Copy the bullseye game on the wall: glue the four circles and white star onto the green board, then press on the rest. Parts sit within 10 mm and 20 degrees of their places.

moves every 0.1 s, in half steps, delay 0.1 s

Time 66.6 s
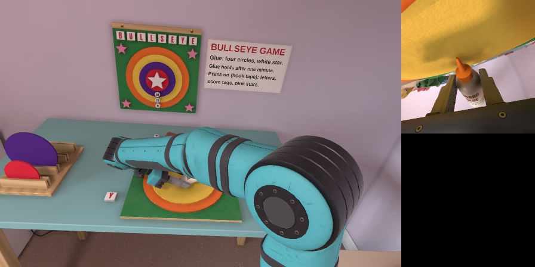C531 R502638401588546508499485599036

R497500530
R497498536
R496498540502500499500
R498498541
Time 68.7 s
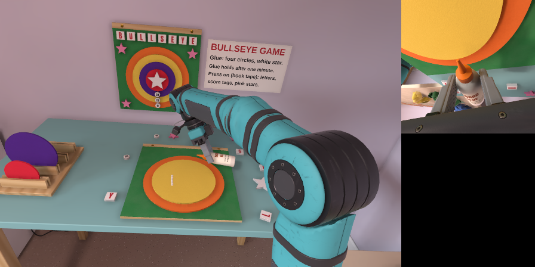C531 R524630422541584466518529594036

R591482549509530589500
R592482553518532587500
R597482559531536586500
R600482563542540582500
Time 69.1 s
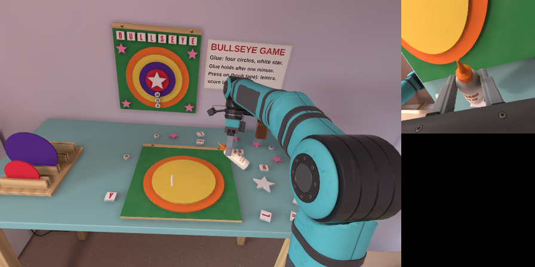C531 R538628430488593465517537591036

R607480569552544581500
R614482573562552575500
R616486573566554566500
R609498568564554550500
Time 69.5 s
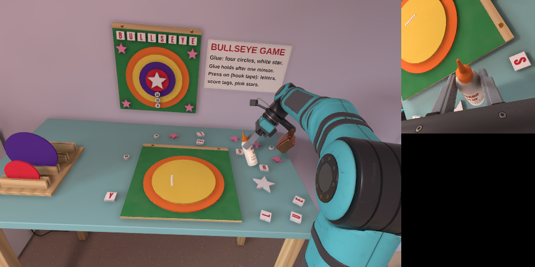C531 R555625441441581497525522594036

R588510554553546536500
R556522534534532521500
R527528517518518511500
R507528506
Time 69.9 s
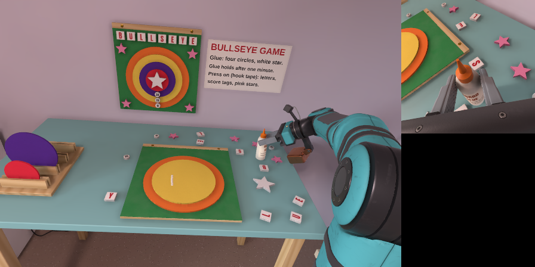C531 R571626451428559537547501588036

R500520500
R499510498
hold
hold
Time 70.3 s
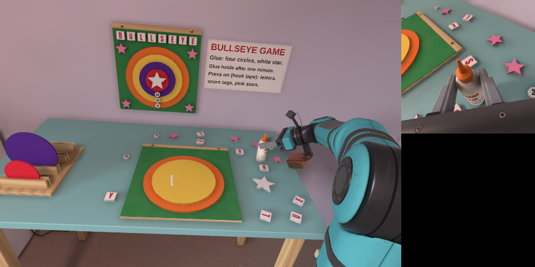C531 R572630452428556541550500587036

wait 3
R499498498
R496498499
hold
hold
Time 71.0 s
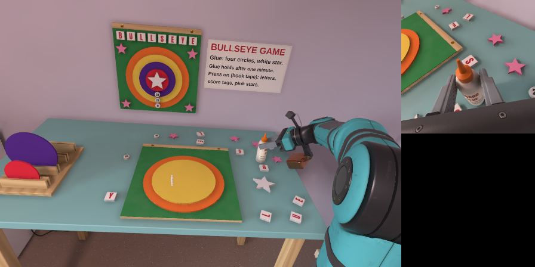C531 R572630452428556541549500587036

hold
R499500498500500500532
hold
hold
hold
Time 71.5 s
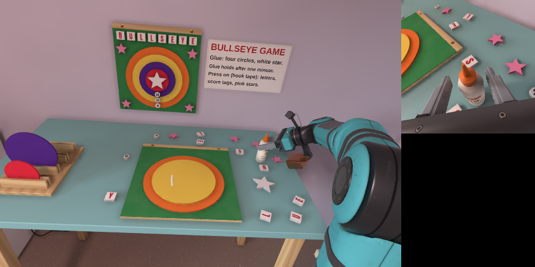C531 R572630452428556541549500587065

R500496498
R510488492
R522478485500500500474
R543454465
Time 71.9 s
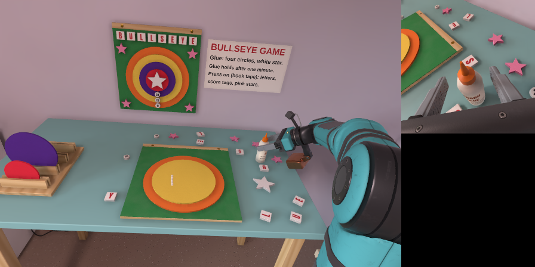C531 R572630452428556541549500587068

R558430448500498500500
R538414435500494500500
R500410434500490500500
R435422439500484498500
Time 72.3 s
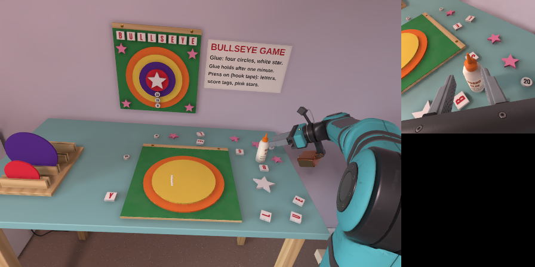C531 R580621445428556540549500587042

R379434448502480499500
R340450455502480500500
R322460463502480500500
R316470468500482502500
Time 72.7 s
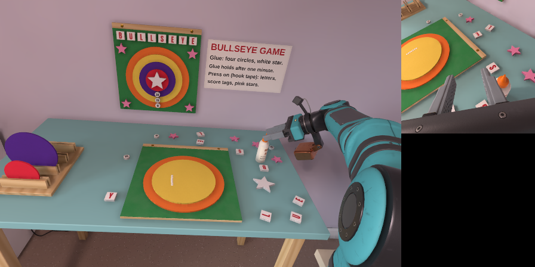C531 R565609436425557534540499592042

R315472472501484502500
R315478474501486502500
R315478476501488502500
R314484478500490502500
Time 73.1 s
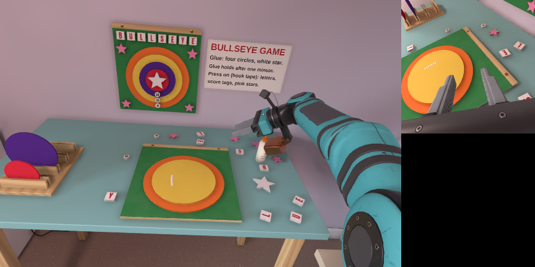C531 R535605431422556527532499595042

R314484478500492502500
R314488478501492502500
R314488478
R314492478501492502500
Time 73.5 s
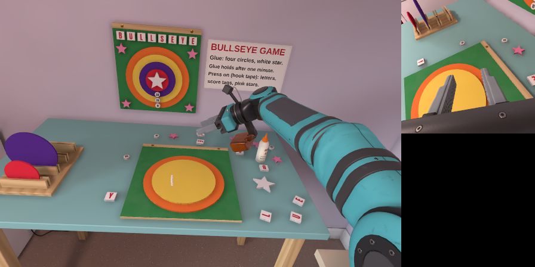C531 R505603428420556523526499596042

R315494476501492502500
R313498473501490502500
R314500469501488502500
R314504467499486504500
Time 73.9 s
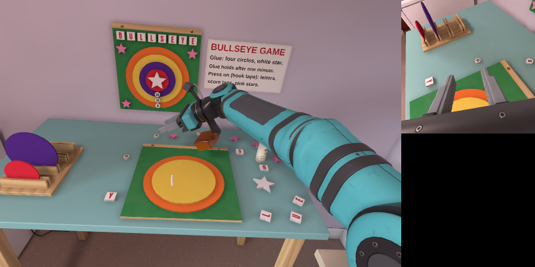C531 R474602424419555519522498598042

R315508463499482504500
R316512462499482506500
R317516458501480506500
R319522458501480506500
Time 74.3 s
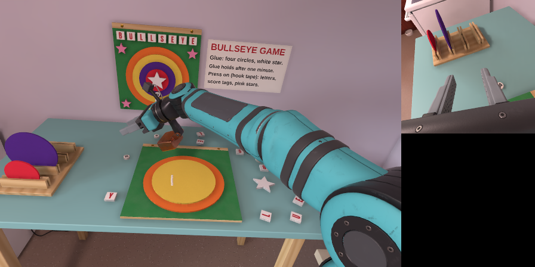C531 R444603419417554512513499599042

R320528461499480506500
R327538466499484506500
R336546473499486506500
R369542481
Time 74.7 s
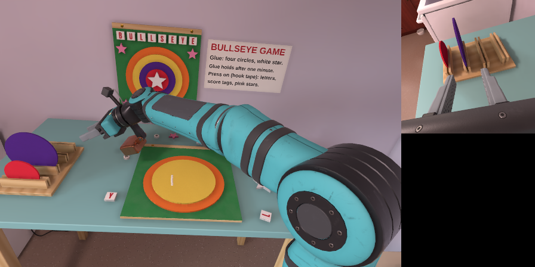C531 R415608413414552502503500600042

R404536489
R448520496
R476510496
hold
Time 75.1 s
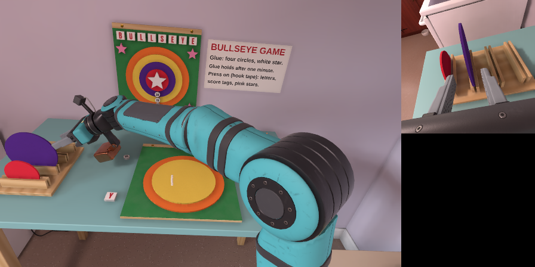C531 R396614410414550499499500600042

hold
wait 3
R502496499
R504496499
hold
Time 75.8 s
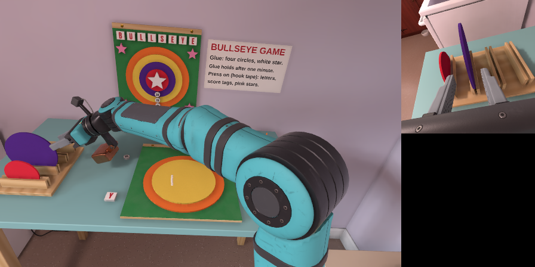C531 R395615410413550499499500600042

hold
hold
R482506498
R464516497
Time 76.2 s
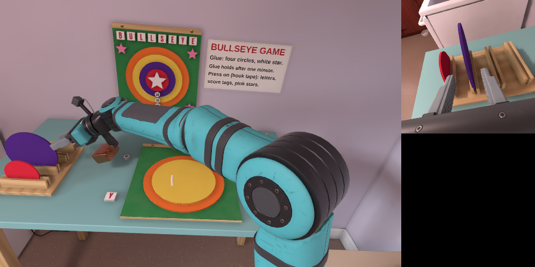C531 R395615410413550499499500600042

R450524496
R451524496
R468516496
R484508498
